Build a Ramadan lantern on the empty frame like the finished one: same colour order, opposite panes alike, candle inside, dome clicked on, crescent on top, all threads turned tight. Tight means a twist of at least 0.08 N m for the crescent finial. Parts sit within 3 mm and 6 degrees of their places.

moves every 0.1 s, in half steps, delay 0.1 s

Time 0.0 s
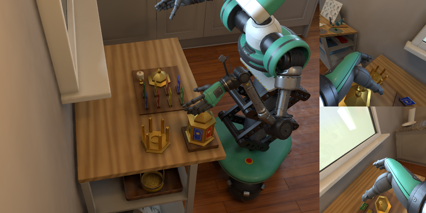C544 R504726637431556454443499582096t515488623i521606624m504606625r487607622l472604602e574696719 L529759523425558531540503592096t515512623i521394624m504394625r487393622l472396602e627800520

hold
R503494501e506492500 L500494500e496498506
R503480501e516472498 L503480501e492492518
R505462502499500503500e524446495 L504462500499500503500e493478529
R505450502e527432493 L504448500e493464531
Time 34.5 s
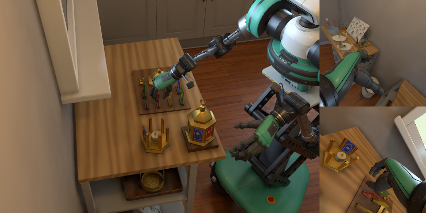C544 R501784558489598514404493473019t515530624i524564625m506564625r490540566l479539560e576763630 L559728442421558519525503597096t515512623i521394624m504394625r487393622l472396602e649772475

R553504623505510496500
R552508621504510494500
R551512619502510495500
R548516610502508495500
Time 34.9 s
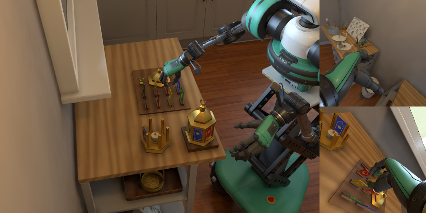C544 R512785583493598516402496479019t515530624i524564625m506564625r490540566l479539560e593757649 L559728442421558519525503597096t515512623i521394624m504394625r487393622l472396602e649772475

R542520595503508497500
R531524574
R522524554502504499500
R514520533501504497500
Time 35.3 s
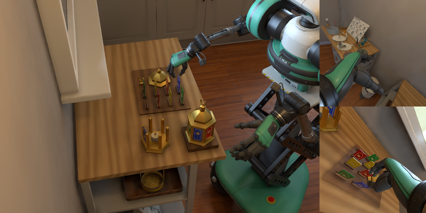C544 R520790602495598517401498483019t515530624i524564625m506564625r490540566l479539560e609754655 L559728442421558519525503597096t515512623i521394624m504394625r487393622l472396602e649772475

R507516517
R502512506
hold
hold
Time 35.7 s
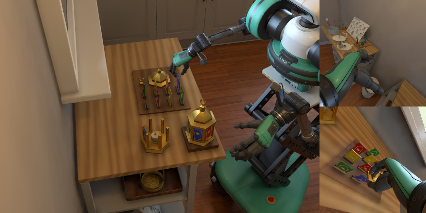C544 R521793605496598517401499485019t515530624i524564625m506564625r490540566l479539560e612754656 L559729442421558518525503597096t515512623i521394624m504394625r487393622l472396602e649772475

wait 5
R500498500
hold
hold
hold
R498510501
R499522503502498499500
R501534502
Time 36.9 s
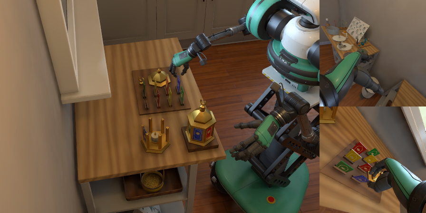C544 R521794605496598518401499485019t515530624i524564625m506564625r490540566l479539560e612754655 L559728442421558518525503597096t515512623i521394624m504394625r487393622l472396602e649772475

R501538502t500503500i500497500m500497500
R501532502t500505500i500495500m500495500
R500520500i500495500
R500510500t500504500i500494500m500495500
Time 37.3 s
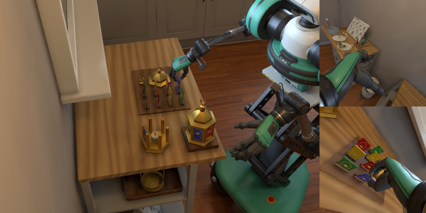C544 R521800605496598518401499484014t515532624i524561626m506561625r490540566l479539560e613755655 L559729442421558518525503597096t515512623i521394624m504394625r487393622l472396602e649772475

Rt500504500i500494500m500495500
Rt500504500i500494500m500495500
Rt500504500i500494500m500495500
Rt500504500m500495500
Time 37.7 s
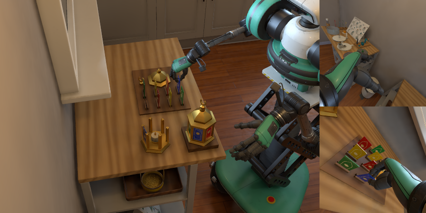C544 R521802605496598518401499484003t515537624i524554626m506555625r490540566l479539560e613755654 L559728442421558518525503597096t515512623i521394624m504394625r487393622l472396602e649772475

Rt501504499i499497499m500499499
Rt501508497i499496498m500499498r500500498l500500498
Rt502513495i498495497m500497497r500500497
Ri499496498r500500497l501500497
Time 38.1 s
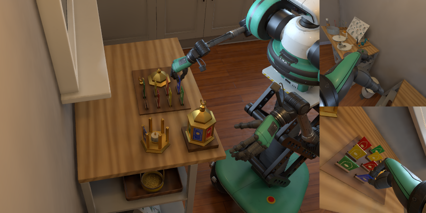C544 R521802605496598518401499484000t515537625i524551626m506553625r490540566l479539559e613755654 L559729442421558518525503597096t515512623i521394624m504394625r487393622l472396602e649772475

R500494500i499497498r500500497
R500486500t501511496i499497498r500500497l501500498
R500468500i499497498r500500497l500500498
R501454497
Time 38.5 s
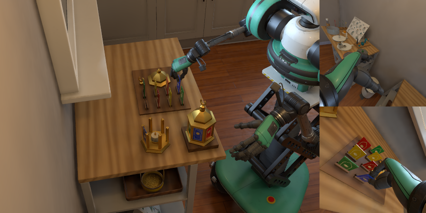C544 R521800605496598518401499484000t515538624i523551626m506552624r490540561l479539556e613755655 L559729442421558518525503597096t515512623i521394624m504394625r487393622l472396602e649772475

R497436488501498502500t502512496i499497498r500500497l500500498
R495424476503496501500e461490505
R491416458504496500500i500498498r500501498l500501498e434490503
R489416442505496502500e412490495
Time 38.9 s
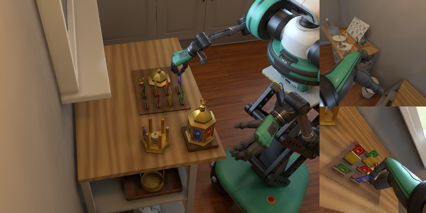C544 R521788603495598519401498483000t514538624i523550625m506553624r490540559l479540554e609754656 L559728442421558518525503597096t515512623i521394624m504394625r487393622l472396602e649772475

R484424420506494504500
R481432406508492503500i500499498r499501499l500501498
R478442401508492503500
R480452398509492505500e393506423
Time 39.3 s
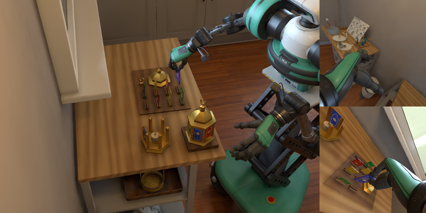C544 R518773587492597523402497478000t514538624i524551626m506553624r490541557l479541552e587751652 L559728442421558518525503597096t515512623i521394624m504394625r487393622l472396602e649772475

R479462392507490506500t502510497i498495498m499495498r500501499e411526398
R479468381507488506500
R478480377509488505500
R477488375508488508500
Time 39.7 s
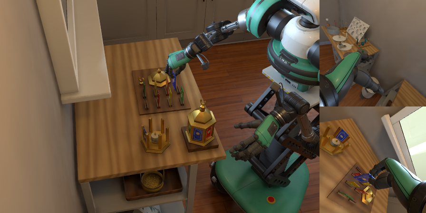C544 R513764562486595529404495471000t515539624i524553626m506553625r490542556l478541551e562754627 L559729442421558518525503597096t515512623i521394624m504394625r487393622l472396602e649772475

R479502377508488508500
R480512378508488508500
R481522387506490508500e490506402
R482530399505490507500e500506416
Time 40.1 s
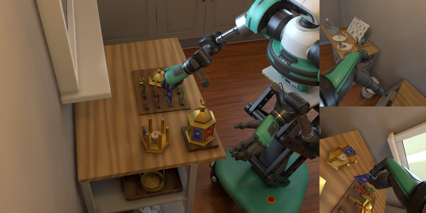C544 R508764537480592535407493463000t515539624i523553626m506553625r490542556l478541551e556755604 L559729442421558518525503597096t515512623i521394624m504394625r487393622l472396602e649772475

R486532419504492505500
R488530440502494506500
R491524463
R497518482
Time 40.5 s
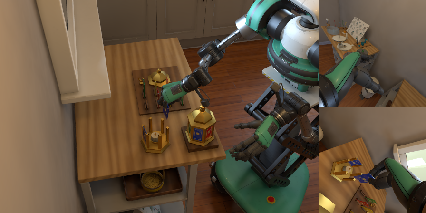C544 R505770521475589537409492459000t515539624i523553626m506553625r490542556l478541551e557755593 L559729442421558518525503597096t515512623i521394624m504394625r487393622l472396602e649772475

R500510494498498501500
hold
hold
hold
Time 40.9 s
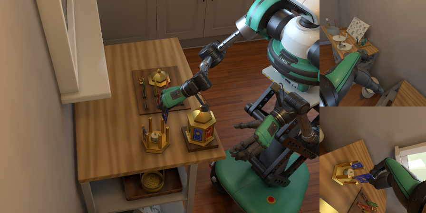C544 R504772520474589536410491458000t515539624i523553626m506553625r490542556l478541551e557756592 L559728442421558518525503597096t515512623i521394624m504394625r487393622l472396602e649772475

hold
R500502500502500499500
R500506500504500498500t501509497r500501499
R501512497506500500500
R500516496508500499500
R502516495
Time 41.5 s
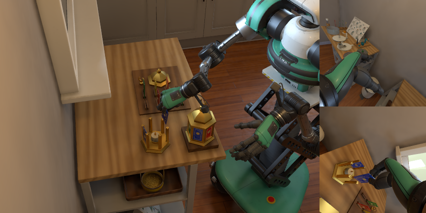C544 R504774520474588539410493458000t515539624i523553626m506553625r490543556l478541551e557756591 L559729442421558518525503597096t515512623i521394624m504394625r487393622l472396602e649772475

R504516494
R506514493
R508508492
R507506495
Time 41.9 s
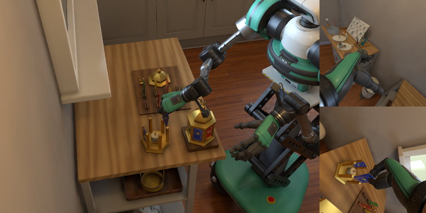C544 R505777518475588541410494458000t515539624i523553626m506553625r490543556l478541551e558757590 L559729442421558518525503597096t515512623i521394624m504394625r487393622l472396602e649772475

R506506498
R500508504494500496500
R496510510487500495500
R491512519480500493500
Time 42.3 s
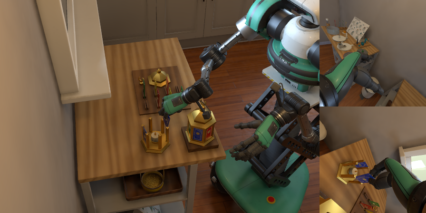C544 R506778518476589539410494458000t515539624i523553626m506553624r490543556l478541551e558757590 L559729442421558518525503597096t515512623i521394624m504394625r487393622l472396602e649772475

R489512522476500490500
R491512521481500491500
R493512516486500493500
R496506506492500497500
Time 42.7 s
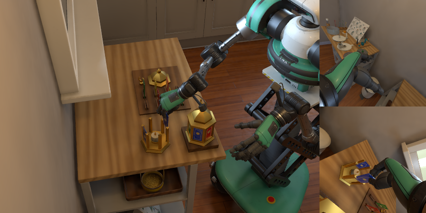C544 R504781522482595525409493458000t515539624i523553626m506553625r490543556l478541551e560760599 L559728442421558518525503597096t515512623i521394624m504394625r487393622l472396602e649772475

R497500503
hold
hold
R501506502497500499500
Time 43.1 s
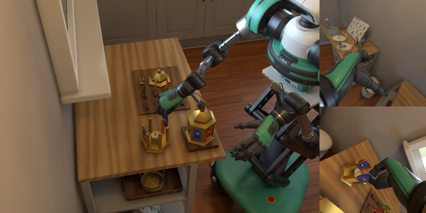C544 R504781522482596523409493459000t515539624i523553626m506553625r490543556l478541551e561760600 L559729442421558518525503597096t515512623i521394624m504394625r487393622l472396602e649772475

R499516503495500498500
R498530505494500496500
R498544505492500497500
R500554504t500509497i499495498m500495497
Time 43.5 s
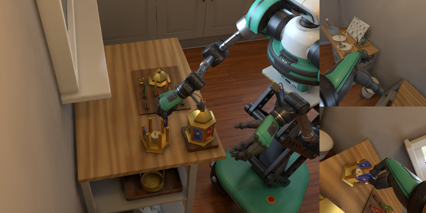C544 R503786523484597520409494459000t515539624i523553626m506553625r490543556l478541551e563762602 L559729442421558518525503597096t515512623i521394624m504394625r487393622l472396602e649772475

R499556503
R501550502e508506508
R501540502
R499524503
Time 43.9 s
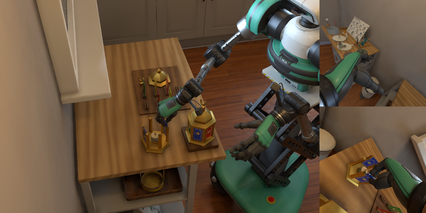C544 R503796523485597518409493459000t515539624i524553625m506553624r490543556l478541551e565763603 L559729442421558518525503597096t515512623i521394624m504394625r487393622l472396602e649772475

R501514502
R500506500
hold
hold
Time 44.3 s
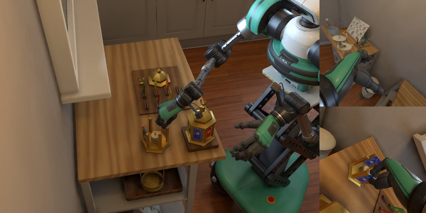C544 R503799523484597518409493459000t514539624i524553625m506553624r490543556l478541551e565764603 L559728442421558518525503597096t515512623i521394624m504394625r487393622l472396602e649772475

Rt501506498i499496499m500496498
Rt500502499i500499499m500499499
Rt500499500i500501500m500501500
R501504502t500499500i500502500m500502500
Rt500499500i500502500m500502500
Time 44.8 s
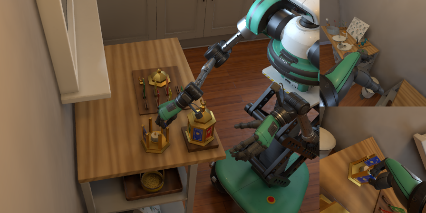C544 R503800523485597518409493459002t514537624i524554625m506554624r490543556l478541551e565764604 L559729442421558518525503597096t515512623i521394624m504394625r487393622l472396602e649772475

Rt500498500i500503500m500503500
Rt500495500i500507500m500506500r500499501l500499501
Rt501495500i500508500m500506501r500499502l501498503
Rt501496500m500505501r500499505l500498505
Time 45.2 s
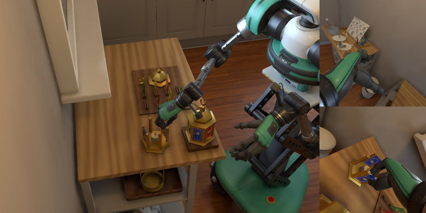C544 R503800523485597518409493459012t514533624i524560625m506560624r490542557l478540552e565764604 L559728442421558518525503597096t515512623i521394624m504394625r487393622l472396602e649772475

Rr500499504
Rr500499507l500500502
R500496500t500499500r500499505l500501503
R500494500r500499504
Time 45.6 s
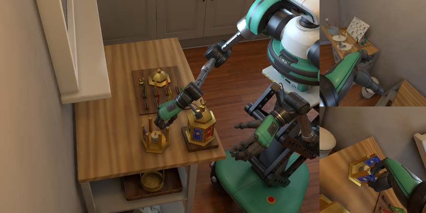C544 R503799523485597518409493459016t515532624i524563625m506562625r490540564l478539556e565764604 L559729442421558518525503597096t515512623i521394624m504394625r487393622l472396602e649772475

R500486500r500500502l500500503
R500478500
R500468504l501500501
R498464512t500499500i500501500m500502500l501500501
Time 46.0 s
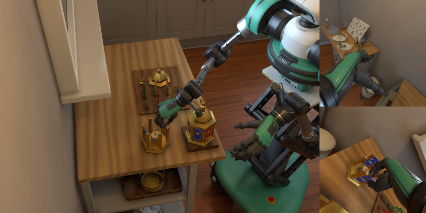C544 R503795523485597518409493459017t515531624i524563625m506562625r490540566l478539559e564763604 L559729442421558518525503597096t515512623i521394624m504394625r487393622l472396602e649772475

R496460528499504498500
R494460548499508498500
R489466572498510496500
R486474592498512496500
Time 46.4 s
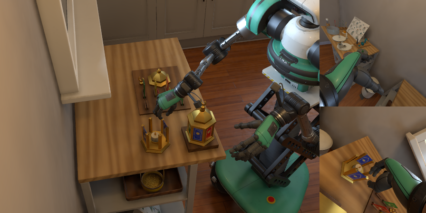C544 R502787533486598518407494463019t515530624i524564625m506564625r490540566l479539560e564762610 L559729442421558519525503597096t515512623i521394624m504394625r487393622l472396602e649772475

R483484611498514496500
R482494624500516494500e514476592
R481500627500518494500
R481506622498518496500
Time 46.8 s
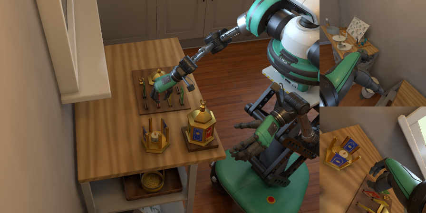C544 R499786554491598518404496472019t515530624i524564625m506564625r490540566l479539560e566759624 L559728442421558519525503597096t515512623i521394624m504394625r487393622l472396602e649772475

R485514606498516496500
R489520589498512496500
R492522564499508498500
R492522544501506497500
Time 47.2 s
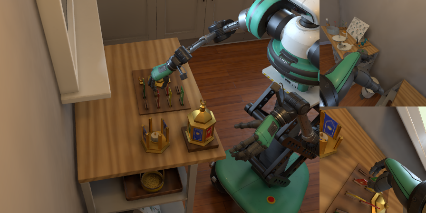C544 R496790576495599516402498482019t515530624i524564625m506564625r490540566l479539560e573753641 L559728442421558519525503597096t515512623i521394624m504394625r487393622l472396602e649772475

R495518524
R498514510
hold
R502502499
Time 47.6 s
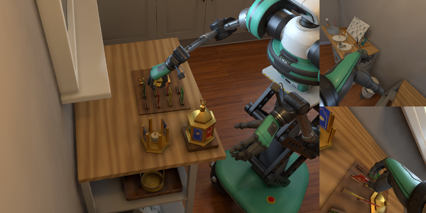C544 R495793579497598517401499484019t515530624i524564625m506564625r490540566l479539560e574753642 L559729442421558518525503597096t515512623i521394624m504394625r487393622l472396602e649772475

R502500499
hold
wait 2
R500510500
R499522498
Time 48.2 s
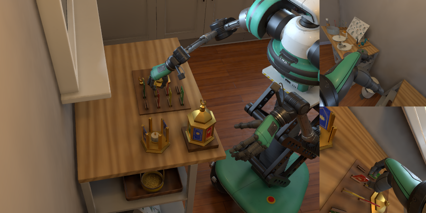C544 R496793579496598517401499484019t515530624i524564625m506564625r490540566l479539560e574753642 L559729442421558518525503597096t515512623i521394624m504394625r487393622l472396602e649772475

R501534497
R500538500501500502500t500502500i500497500m500498500
R500534500t500504500i500495500m500496500
R502522499i500495500m500496500
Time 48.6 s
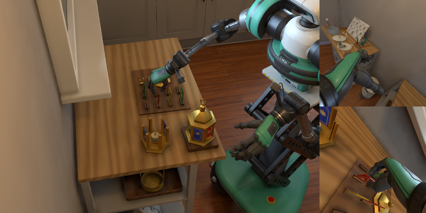C544 R495800579496598518401499484017t515531624i524563625m506563625r490540566l479539560e575755641 L559729442421558518525503597096t515512623i521394624m504394625r487393622l472396602e649772475

R500510500t500503500i500495500m500496500
Rt500503500i500495500m500496500
Rt500503500i500495500m500496500
Rt500503500i500494500m500495500
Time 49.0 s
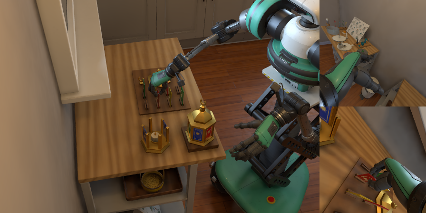C544 R495802579496598518401499484007t515535624i524556626m506558625r490540566l479539560e576755641 L559728442421558518525503597096t515512623i521394624m504394625r487393622l472396602e649772475

Rt500503500i500495500m500495500
Rt500504500m500495500
Rt500502500i499498499m500500499
Rt501506498i499496498m500499499r500500498l500500499
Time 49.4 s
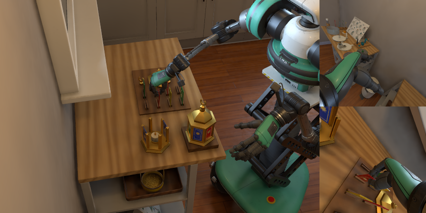C544 R495802579496598518401499484001t515537625i524552626m506553625r490540566l479539560e576755641 L559729442421558518525503597096t515512623i521394624m504394625r487393622l472396602e649772475

Rt501510496i498494498m499497498r500500497l500500497
R500494500t501510496i498494498
R500486500t501511496i498492497m500495498r500500497l501500497
R500470500m500496498r500500497
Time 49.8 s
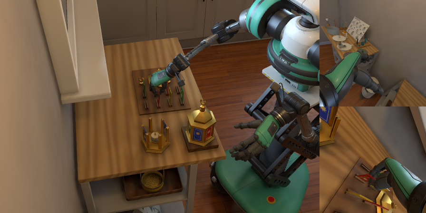C544 R495801579496598518401499484000t515538624i523552626m506553625r490540563l479540557e576755641 L559729442421558518525503597096t515512623i521394624m504394625r487393622l472396602e649772475

R501454497500498500500r500500497l501501498
R500438489500494500500i498494498r500500497l500500498
R499426477502488499500
R498420460504480500500r500501497l500500498e465480488
